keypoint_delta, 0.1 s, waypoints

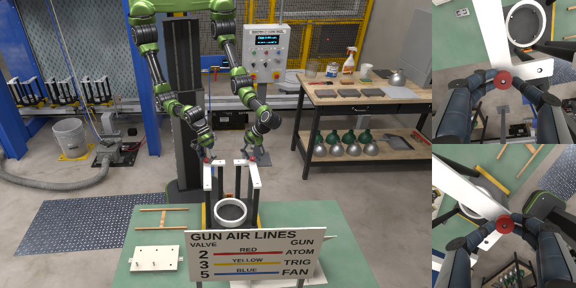R -59 877 1155, 1 100 0, -71 0 70, 23, tips 0 -21 144, 12 19 146, -12 19 146. L 165 877 1165, 0 100 0, -97 0 25, 23, tips 0 21 145, 12 -19 146, -12 -19 146. Base. Camera 1221, -1 56 83, 100 2 0

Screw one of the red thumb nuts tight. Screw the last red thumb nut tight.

R501500499497500505501500496t500498500i500500500m500500500 L500499499503501497495501504t500502500i500500500m500500500 B500500500
